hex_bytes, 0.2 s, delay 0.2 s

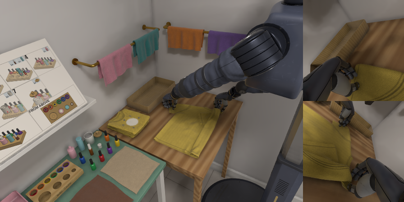R 363 841 1057, -1 100 1, -70 -2 71, 15, tips 15 31 124, 21 62 126, 4 61 125, -13 62 122, -27 64 109. L 68 842 1113, -1 100 2, 52 2 -85, 13, tips 14 -33 124, 21 -61 125, 5 -61 125, -12 -62 122, -28 -64 109. Base. Camera 858, -5 58 82, 100 8 0

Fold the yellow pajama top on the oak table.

7E48198018047FF834D6D8008008008008008008008008008008008008008008008147FD800800800800DB08008008008008008007F37F9800800800800800800800800800800
